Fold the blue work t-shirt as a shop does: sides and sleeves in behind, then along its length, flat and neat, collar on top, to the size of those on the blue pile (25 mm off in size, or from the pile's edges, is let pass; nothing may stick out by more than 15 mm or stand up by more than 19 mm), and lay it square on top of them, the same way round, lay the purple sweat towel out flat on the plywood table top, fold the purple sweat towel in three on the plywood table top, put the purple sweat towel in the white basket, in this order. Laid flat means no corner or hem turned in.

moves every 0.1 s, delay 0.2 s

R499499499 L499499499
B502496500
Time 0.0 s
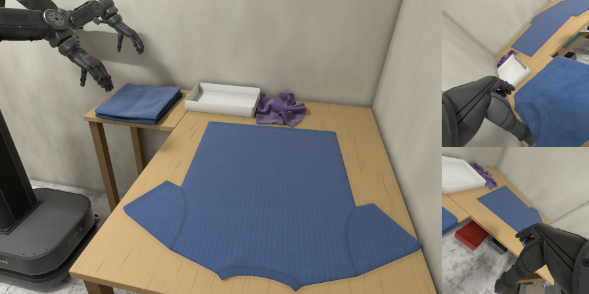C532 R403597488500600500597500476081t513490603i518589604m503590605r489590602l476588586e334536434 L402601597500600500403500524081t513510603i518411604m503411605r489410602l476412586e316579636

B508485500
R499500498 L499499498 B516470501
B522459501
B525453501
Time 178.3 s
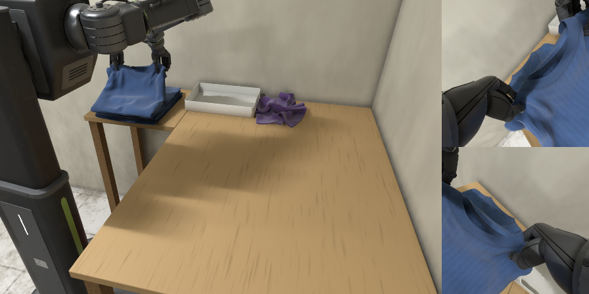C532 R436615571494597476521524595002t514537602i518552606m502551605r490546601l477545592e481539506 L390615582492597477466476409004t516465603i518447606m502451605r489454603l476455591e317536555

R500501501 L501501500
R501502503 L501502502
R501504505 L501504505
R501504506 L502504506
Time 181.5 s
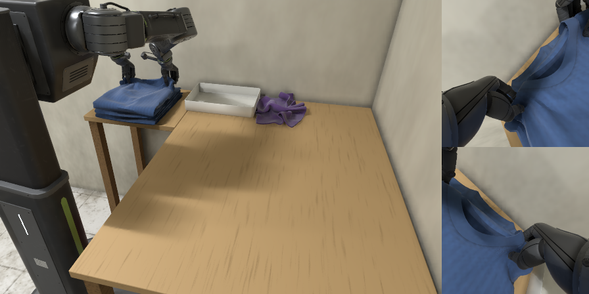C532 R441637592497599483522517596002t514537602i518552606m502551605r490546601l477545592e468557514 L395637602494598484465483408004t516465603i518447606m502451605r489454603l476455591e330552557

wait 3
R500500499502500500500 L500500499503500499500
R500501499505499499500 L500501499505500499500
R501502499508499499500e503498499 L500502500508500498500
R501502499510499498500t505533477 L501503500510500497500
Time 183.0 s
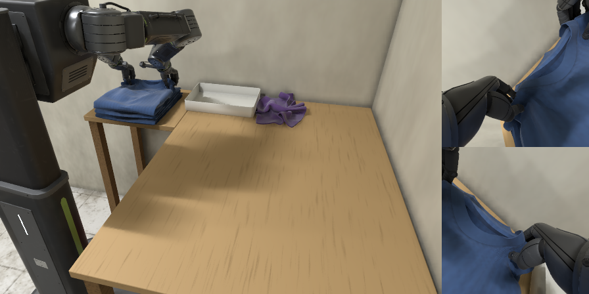C532 R441639592501600506521494598002t513537602i517552606m502551606r490546601l477545592e472559512 L396639602502600506465506407004t516464603i518446606m502450605r489453603l476455591e326557557

R501509500502500500500 L500510500502499499500
R501509500 L501510500502499499500t503465476
R501509500501500499500 L501511501r501510495
R501509500 L501511501501500500500
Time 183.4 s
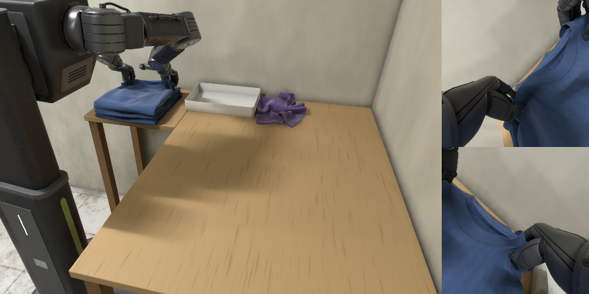C532 R441641592501600509521491597002t513538602i517553606m502551606r490546601l477545592e472561512 L396640602503600509465509407003t516464603i518446607m501450606r489453604l476456591e326558556

L501511501
R501508500500500500500
Rm502485493
hold
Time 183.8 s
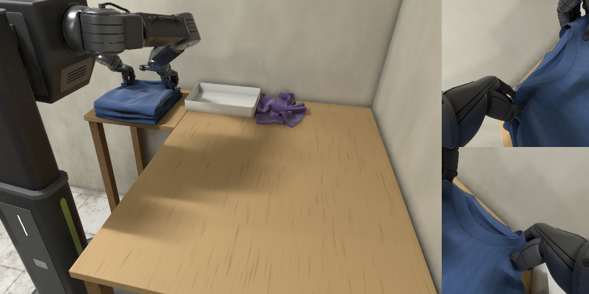C532 R441641592502599510521490597002t513538602i517553606m502552606r490546601l477545592e472561511 L396640602504599511465511407003t516464603i518446607m501450606r488455603l476456591e326560556

hold
R501508502499501500500t505532479 L501511502498500501500t503466477
R501508504498501500500t504525485i500479491m503488494r500499500l500502500 L503511504t501472484i499525490m503511495r502505497l500499501
R501509506497501500500t501507497i500490496m502495497r499503501l500506500 L504512505497500501500t498491496i499513496m502504498r502498499l499494501
R502510508497501500500t499493502i500497499m502498499r499504501l500506500 L505513506497499502500t497505501i501506498m502501499r501495499l500494500e514502501
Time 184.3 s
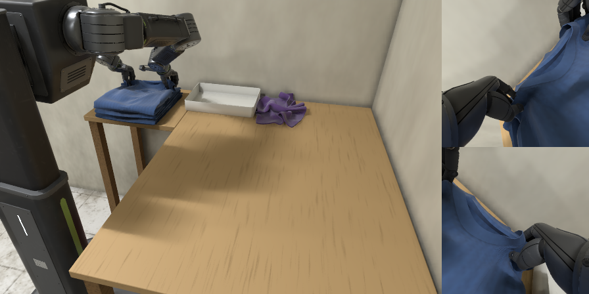C532 R441641592502599510521489597002t513538602i517553606m501552606r490546601l477545592e472562511 L396640602504599510465511407003t516464603i518446607m501450606r488455603l476456591e326560556

R502512509497501500500t499486503i499502500m500503499r500508501l500507500 L505516508497499502500t497511502i503501499m501496500r501492499l501491500
R502514510t499489502i500499499m500500499r500504500 L506517509497499502500t497508501i502504498m501500499r501496499l501496500
R503516509497500501500t500485502i500504499m500505499r500506500l500507500 L504519508497500501500t498511501i501499498m501495499r501492500l500493500
R503517508497500501500i500501499m500502499r500502500l500504500 L503521507497500501500i501501498m501497499r500497500l500496500
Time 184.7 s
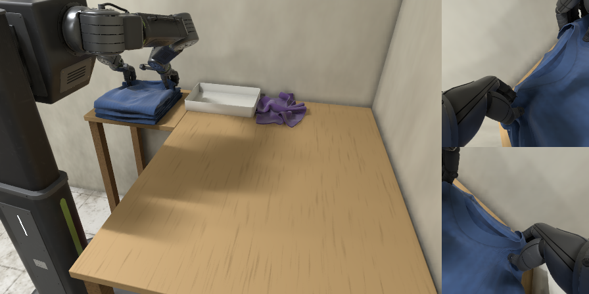C532 R441641593502600508522492597008t512532603i517553606m503552606r489551602l477552592e470562513 L397641603503600508465508407010t514470603i517445606m503448606r489449602l476449592e329559557

R503519507497500501500t501484502i500505500m500505500r500505500l500506500 L502522507t500512502i500497499m501494499r500495500l500494500
R503520507497500500500t501483502r500504500 L501523507498500501500t501513502i500496500m500495500r500497500l500495500
R503520506497500500500t502481502i500504500m500504500r500505500l500505500 L500523507498500501500t502514503i500495500r500496500l500495500
R503520507497500500500t502480502i500504500m500504500r500504500l500504500 L500524507498500501500t503515503i500494500m499497501r500496500l500495500
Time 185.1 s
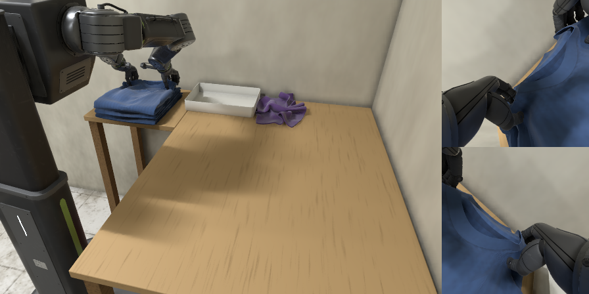C532 R442641595501600505522495597018t512526602i517556605m503556605r490556602l477558592e467562514 L398641604502600505465505406020t510476602i518444605m504443605r490443602l477443592e332559557

R503520507t502479502r500504500 L500523508498500501500t504515503i499497500
R502520506498500500500t502478502i500504500m500504500r500504500l500504500 L500524507498500501500t504517503i499497501m500497500r500496500l500496500
R502520506498500500500t503479502 L500524507498500501500t505517503
R502520505497500501500t503478502i500504500m500504500r500504500l500504500 L500524506t506516503i500497501m500496500r500496500l500496500
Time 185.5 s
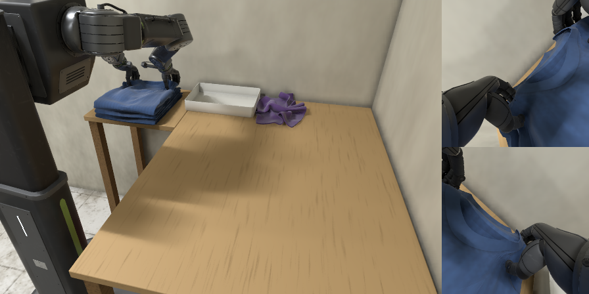C532 R442642596501600502522498598029t512520602i517561605m503561605r489561602l477563592e465563515 L399641605501600502465502406030t510481602i518438605m503439605r490439602l476437592e334559557

R502520505 L500524506499500501500t507515502i500498500
R502520505498500500500t503479502i500504500m500504500r500504500l500504500 L499524505t507515502i500497500m500496500r500497500l500497500
Rt504479501 L499524505499500501500t508514502
R502521504499500500500t504478500i500504500m500504500r500504500l500503500 L499524505t508514501i500497500m500497500r500497500l501497500
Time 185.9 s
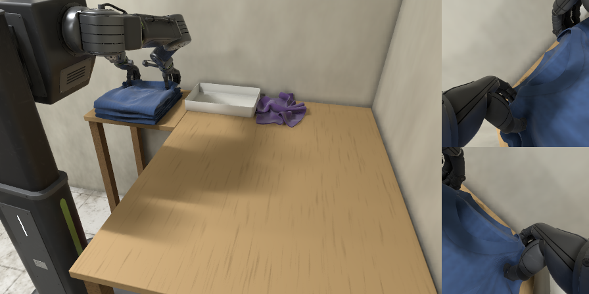C532 R442642598499600499522501598039t512514602i518565605m503565605r489566602l477567592e464563515 L399641607500600498465498406039t510487603i518435606m503435605r490435602l476433592e335558557

R502521503t504479500l500502500 L500524504t508513501i500497500m500497500r500497500
R502521503t504478499i500503500m500504500r500503500l500503500 L500524504t508513500i500496500m500496500r500496500l501497500
R501521503t504481499r500502500 Ll500497500
Rt504482498i500503500m500504500r500503500l500503500 L499523503t508512499i500496500m500496500r500496500l500498500
